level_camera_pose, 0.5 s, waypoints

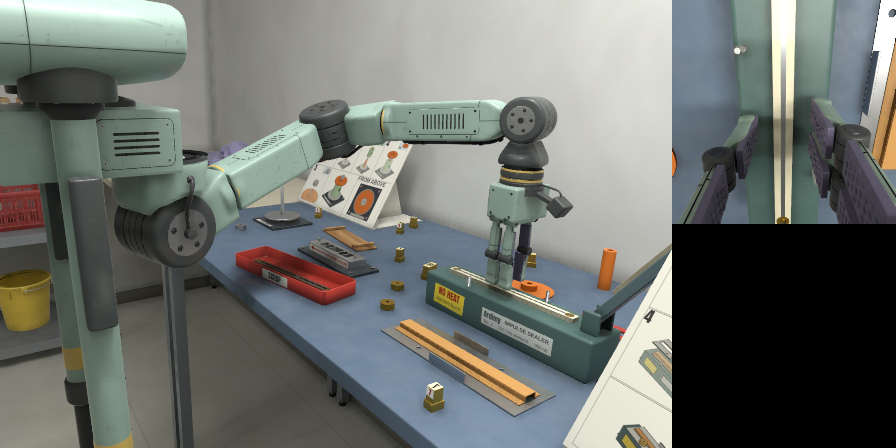R 290 292 784, 0 100 0, -83 0 -56, 38. Base. Camera 1246, 1 27 96, 100 -2 0
R573573446500600500417500444038 B500500500

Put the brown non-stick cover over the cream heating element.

R561564430500600500417500445038
